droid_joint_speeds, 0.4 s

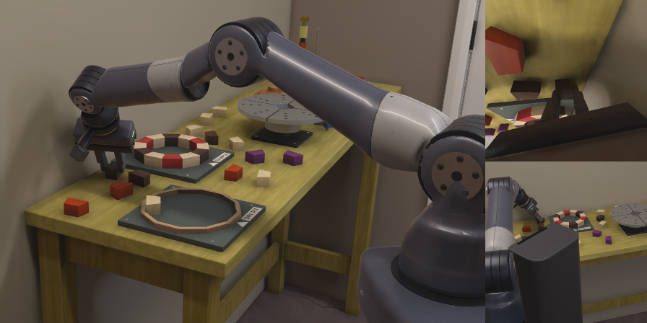R joints 44 79 26 -32 64 75, 506 -576 26, -17 -50 -85, 95 -30 -1, 25. Torso joints 541. Base. Camera 563 785 552, -22 -91 -35, -98 22 5

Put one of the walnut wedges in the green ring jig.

[-0.01, -0.21, 0.24, -0.01, -0.02, 0.05, 0.82, 0.000, 0.000, 0.000, 0.000]
